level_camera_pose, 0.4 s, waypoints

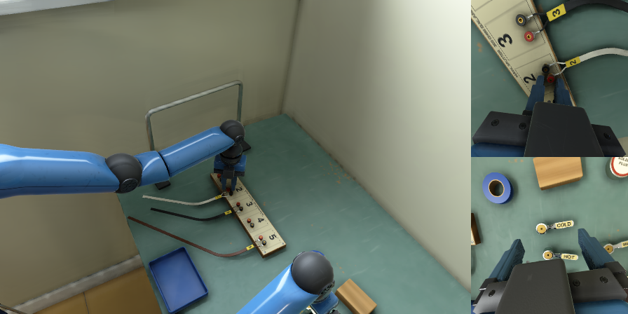R 225 795 334, 25 96 16, 57 -1 -82, 94. L 20 852 738, 0 100 0, -99 0 11, 20. Camera 888, 3 70 71, 100 -5 0
R556699334525596516557499418094 L505713435500600500401500511020

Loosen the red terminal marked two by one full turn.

L506713434500600500416500555000
